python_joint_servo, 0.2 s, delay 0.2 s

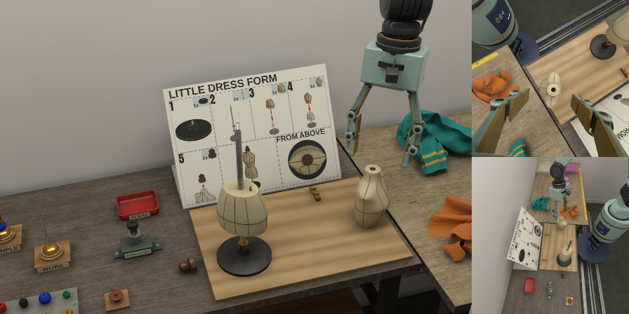R joints 35 25 131 14 32 29, 468 -248 197, -3 19 -98, 97 24 1, 106. Torso joints 145. Camera -20 799 1009, 53 -61 -59, -77 -63 -4
arm.servo_j([0.604, 0.439, 2.290, 0.252, 0.563, 0.498])
arm.gripper.move(0.106)
torso.move(0.145)

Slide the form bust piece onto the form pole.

arm.servo_j([0.589, 0.456, 2.300, 0.235, 0.531, 0.527])
